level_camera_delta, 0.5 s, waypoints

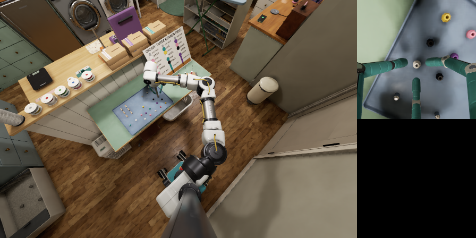R -179 915 581, 0 100 0, -74 0 -68, 36, tips 0 -24 199, 21 13 199, -21 12 200. Base. Camera 951, 0 93 36, 100 0 0

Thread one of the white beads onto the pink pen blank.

R500521500500500500483t500507499i491495498m510495498 B500500500
